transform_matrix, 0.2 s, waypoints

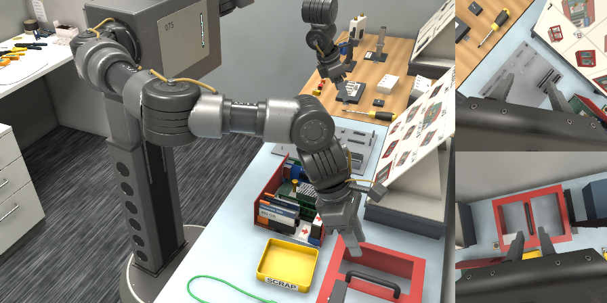R 739 -273 209, 42 6 -90, 15 -99 0, 29. L 490 318 213, 33 23 -91, 57 -82 0, 68. Base. Camera 853 -891 857, -45 68 -58, 84 54 -3
right matrix: 0.894 0.152 0.421 0.739 0.138 -0.988 0.065 -0.273 0.426 0.000 -0.905 0.209; gripper: 0.029
left matrix: 0.750 0.571 0.334 0.490 0.522 -0.821 0.230 0.318 0.406 0.002 -0.914 0.213; gripper: 0.068
base: 0.000 0.000 0.000

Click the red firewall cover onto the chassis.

right matrix: 0.896 0.143 0.421 0.779 0.130 -0.990 0.061 -0.260 0.426 0.000 -0.905 0.173
left matrix: 0.750 0.571 0.333 0.490 0.523 -0.821 0.230 0.318 0.405 0.002 -0.914 0.213
base: 0.000 0.000 -0.001
